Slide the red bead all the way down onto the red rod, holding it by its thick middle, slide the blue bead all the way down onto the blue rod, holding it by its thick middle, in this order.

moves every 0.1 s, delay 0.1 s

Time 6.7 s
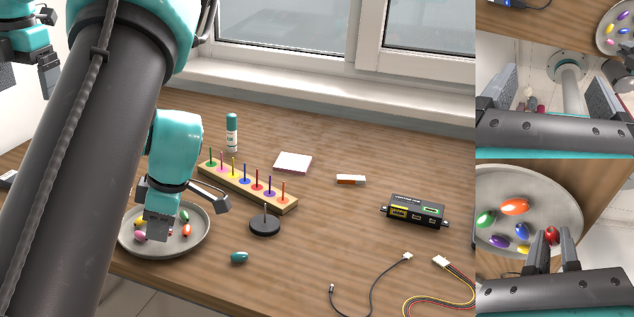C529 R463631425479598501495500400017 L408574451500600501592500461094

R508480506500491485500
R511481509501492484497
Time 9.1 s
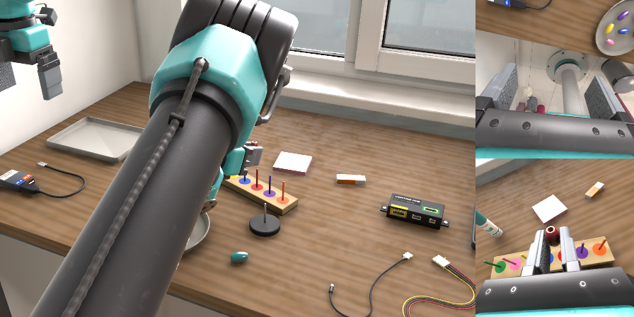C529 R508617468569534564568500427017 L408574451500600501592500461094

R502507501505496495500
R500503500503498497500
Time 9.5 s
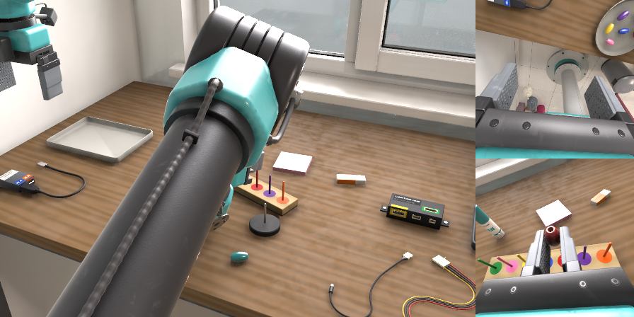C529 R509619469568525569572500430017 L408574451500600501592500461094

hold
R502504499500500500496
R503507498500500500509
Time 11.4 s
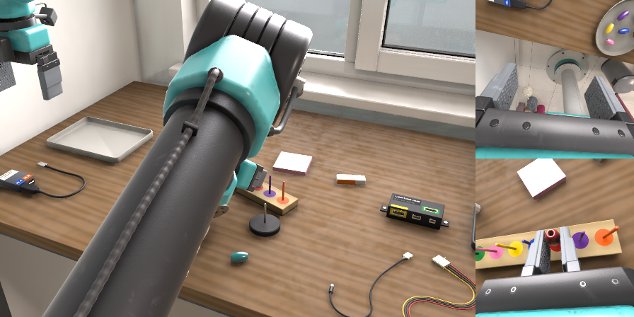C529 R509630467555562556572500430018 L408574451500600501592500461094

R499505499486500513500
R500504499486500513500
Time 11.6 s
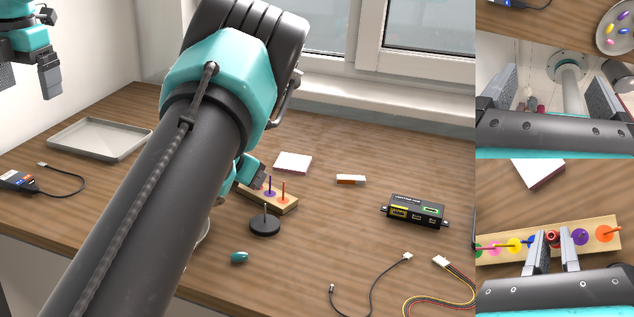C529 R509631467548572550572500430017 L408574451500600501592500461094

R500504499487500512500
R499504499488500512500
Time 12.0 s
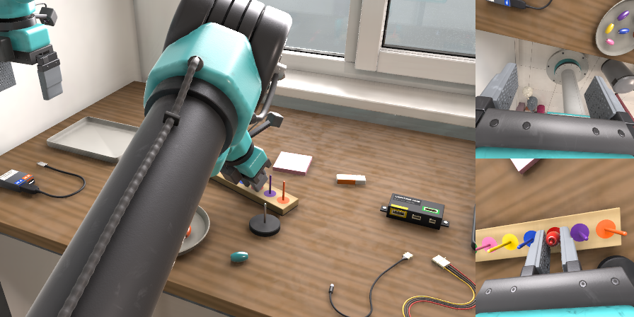C529 R509633467531589533572500430018 L408574451500600501592500461094

R499504498488500511500
R499505498488500511500
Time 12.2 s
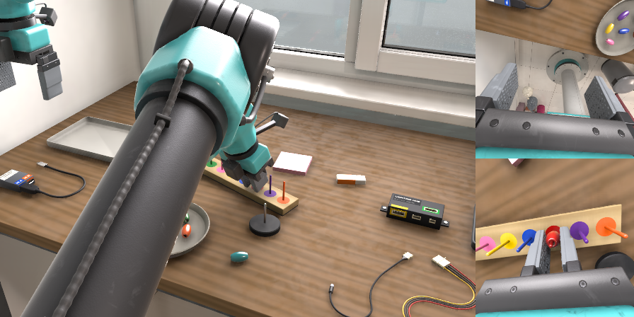C529 R509633467526593527572500430018 L408574451500600501592500461094

R499504499489500510500
R498503499492500508500
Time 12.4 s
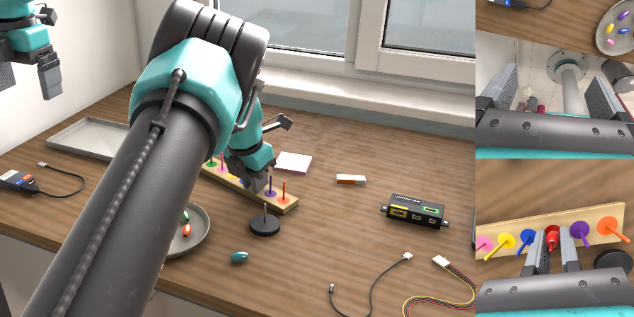C529 R509634466518597519572500430018 L408574451500600501592500461094

R499502499495500505500
hold
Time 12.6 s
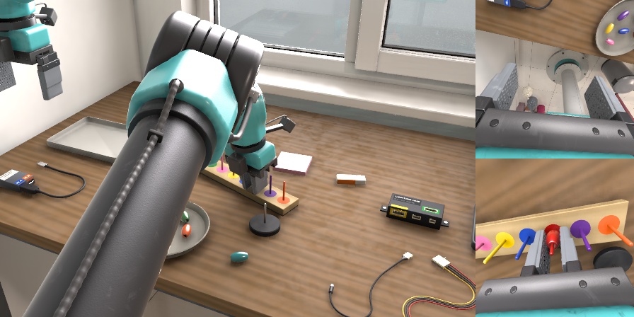C529 R508635466513598514572500430018 L408573451500600501592500461094

R500501500
hold
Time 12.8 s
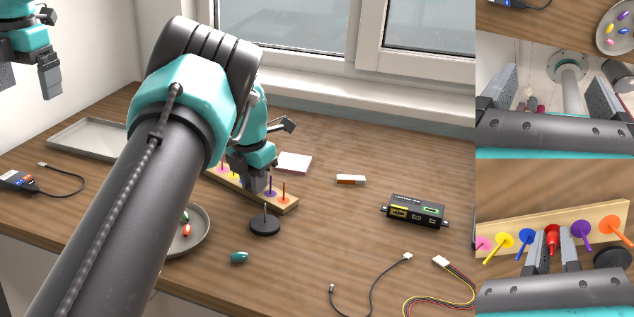C529 R508635466512598512572500430017 L408574451500600501592500461094

hold
R500501500500500500510
R500501500500500500507
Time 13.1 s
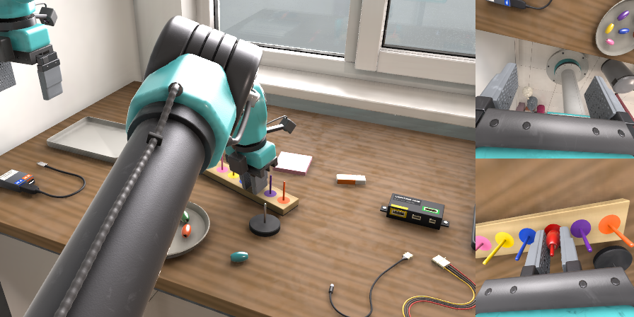C529 R508635466512598512572500430018 L408574451500600501592500461094

hold
hold
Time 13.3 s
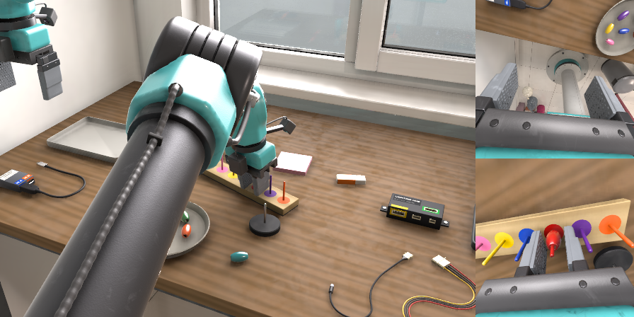C529 R508635466512598512572500430027 L408574451500600501592500461094

R499497499
R497491497
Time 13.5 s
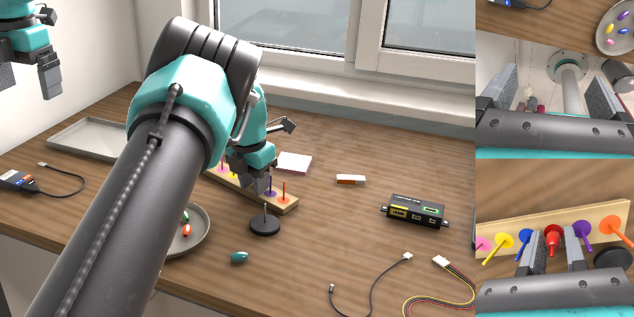C529 R508635466512598512572500430025 L408574451500600501592500461094

R494483494
R492476492
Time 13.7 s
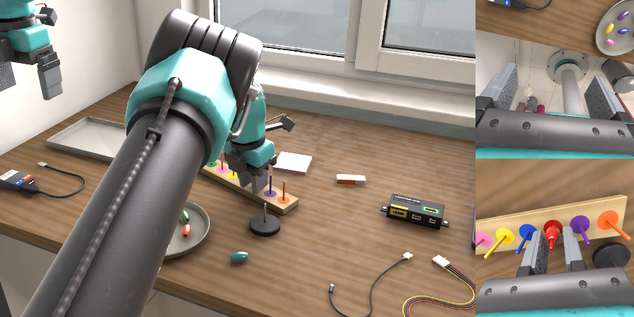C529 R507632465512598512572500430024 L408574451500600501592500461094

R490473491499502501500
R489474490498506503500
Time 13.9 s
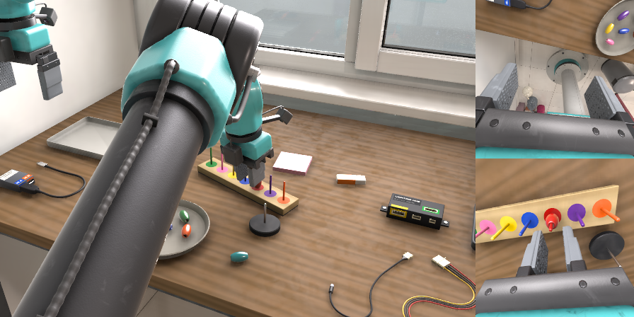C529 R506627463512598512572500430024 L408574451500600501592500461094

R486477489496510505500
R481480487495513506500
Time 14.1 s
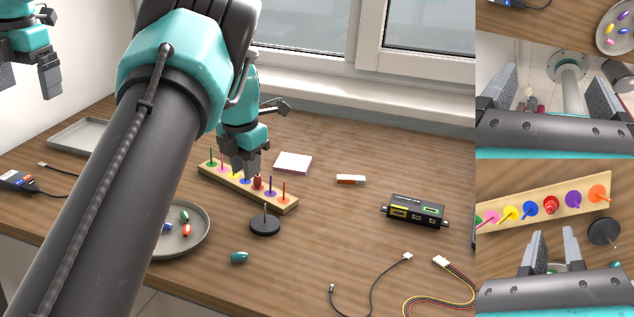C529 R503621461510599510567500426024 L408574451500600501592500461094

R476484485494514507500
R474487483495515508500
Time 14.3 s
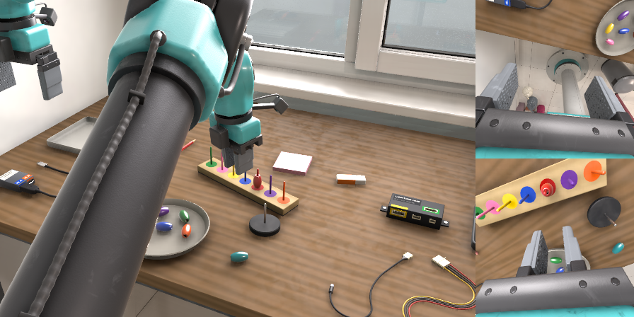C529 R497616457505600504557500418024 L408573451500600501592500461094

R471491482495515508500
R468493481495515508500
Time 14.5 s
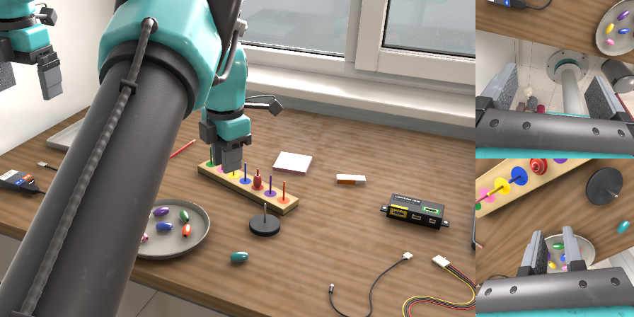C529 R493615454501600501550501413024 L408574451500600501592500461094

R467497480496515508500
R467500480497515509500
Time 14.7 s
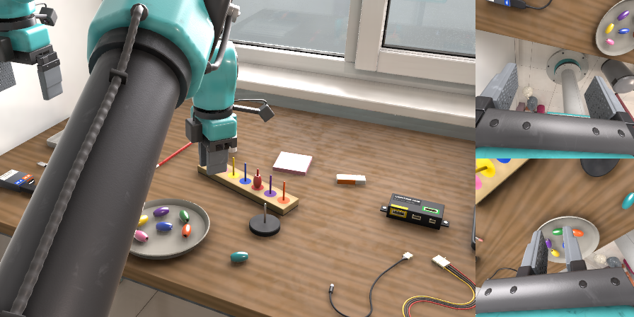C529 R486614450495600498540500408024 L408574451500600501592500461094

R467504481497515509500
R469508483497515509500
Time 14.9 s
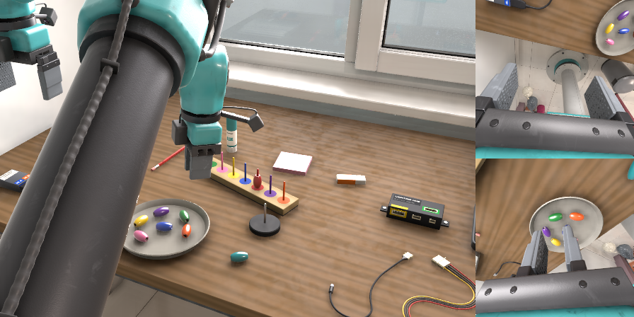C529 R477614444487599497526500403024 L408574451500600501592500461094

R471513484498515509500
R475518486499515509500
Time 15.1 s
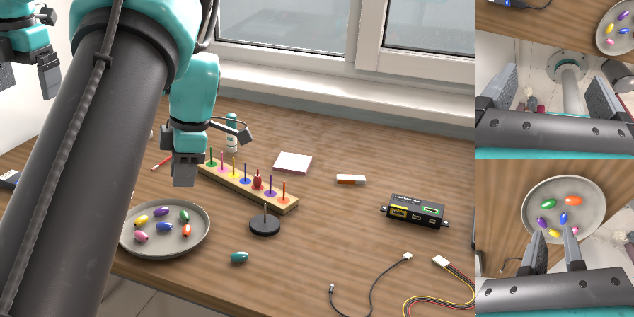C529 R472616442482598497518500402024 L408574451500600501592500461094

R480521488500514509500
R486524492500514509500
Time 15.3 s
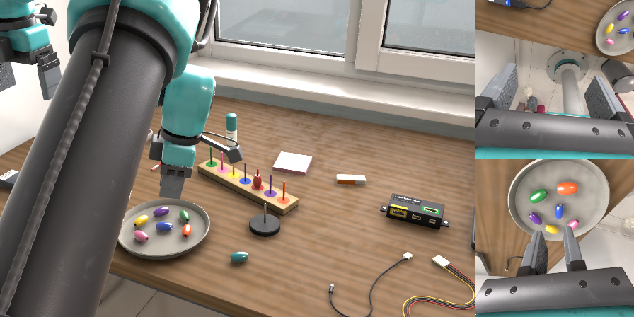C529 R467620438475597499506500400024 L408574451500600501592500461094

R492523496500511507500
R496519498500508505500
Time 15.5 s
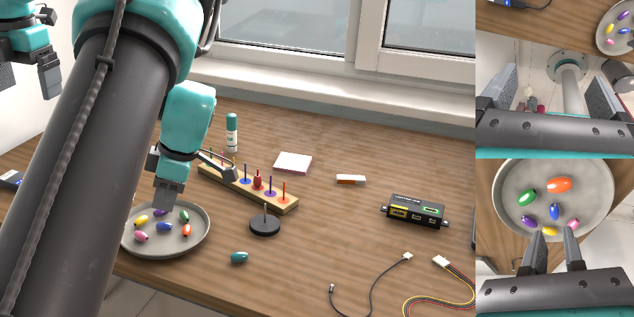C529 R464625437469595501496500400024 L408574451500600501592500461094

R498511499500505503500
hold
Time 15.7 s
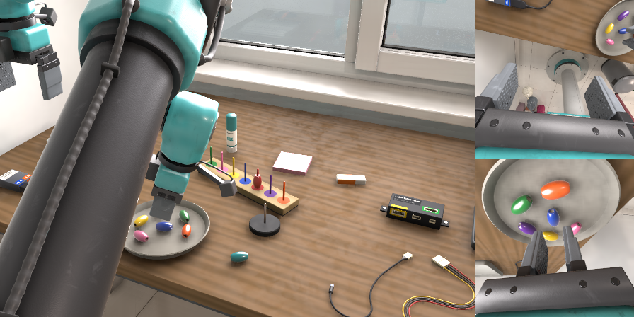C529 R463629437466594503491500400024 L408574451500600501592500461094

R500501500
hold
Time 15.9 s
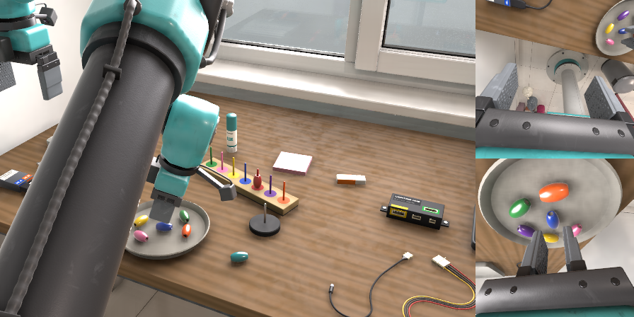C529 R463629437466594503490500400024 L408574451500600501592500461094

hold
R496505501
R493510501500501500500
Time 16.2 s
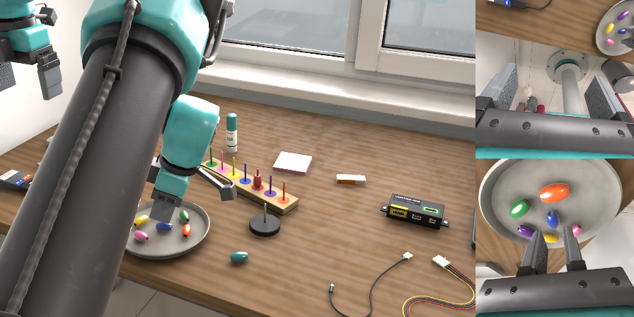C529 R463630437466594503490500400024 L408573451500600501592500461094

R493514501
R496514501
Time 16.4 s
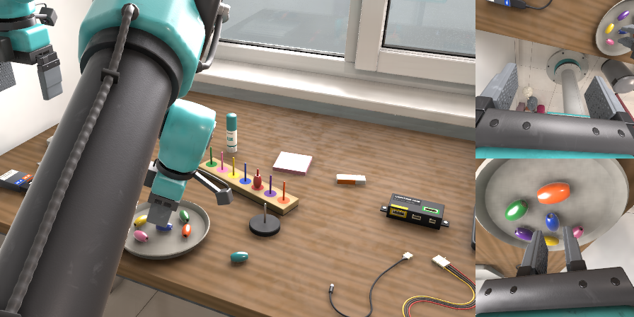C529 R461632437466594504490500401024 L408573451500600501592500461094

R498513500
R499509500
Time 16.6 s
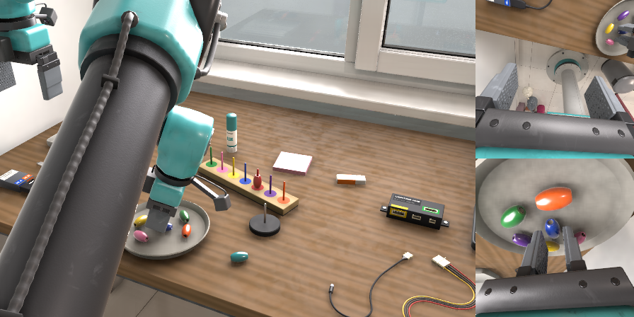C529 R461636437466594503490500401024 L408574451500600501592500461094

R500505500
hold
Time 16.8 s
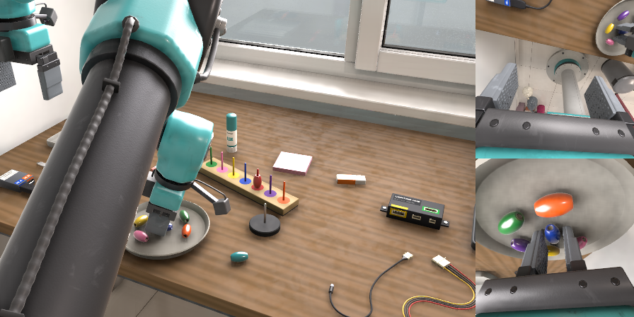C529 R460637437466594503490500401024 L408574451500600501592500461094

hold
R500500500500500500497
hold
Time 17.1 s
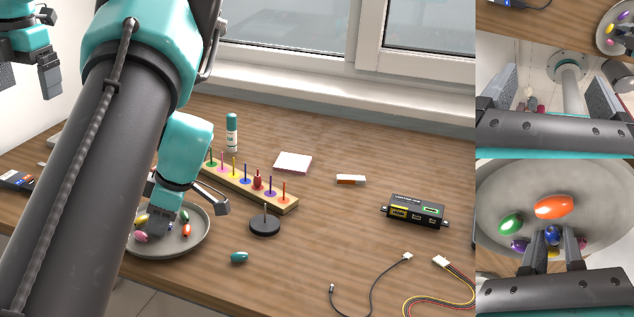C529 R461637437466594504490500401024 L408574451500600501592500461094

hold
R500500500500500500497
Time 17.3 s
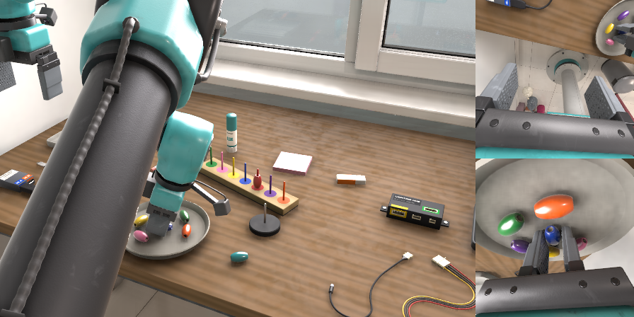C529 R461637437466594504490500401022 L408574451500600501592500461094

hold
R500500500500500500497
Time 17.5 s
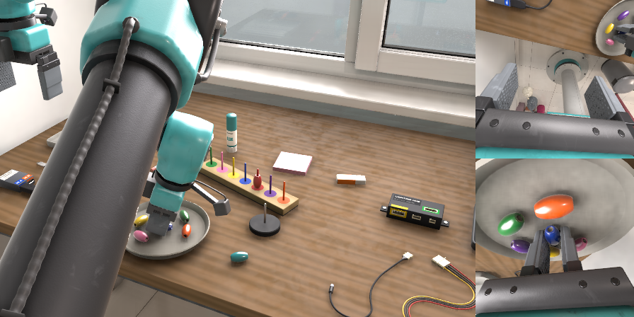C529 R461637437466594504490500401019 L408574451500600501592500461094

hold
hold
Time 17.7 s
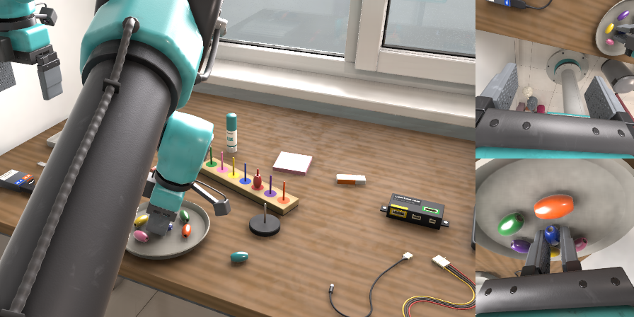C529 R461637437466594504490500401017 L408574451500600501592500461094

hold
R500500500500500500497
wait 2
R500492500
R500483500
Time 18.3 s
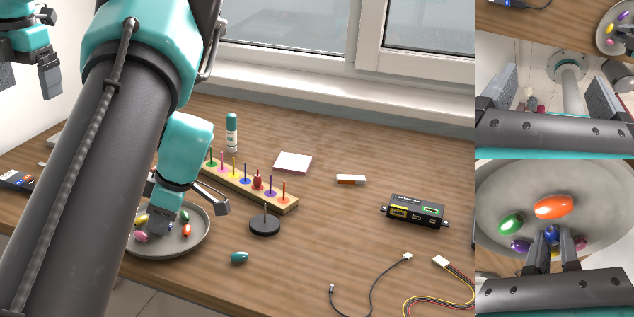C529 R461636437466594504490500401017 L408574451500600501592500461094

R502473502500495498500
R505467504500490496500
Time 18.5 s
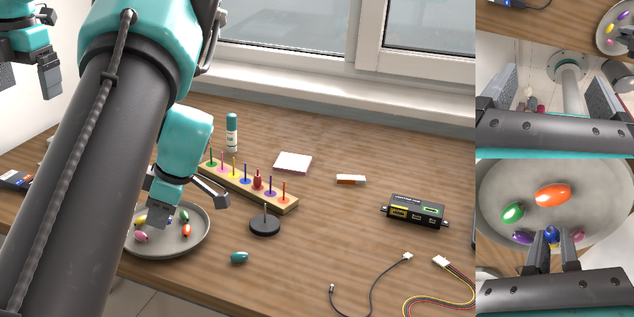C529 R461631437467594503492500400017 L408574451500600501592500461094

R511466509500488494500
R517469514500487491500
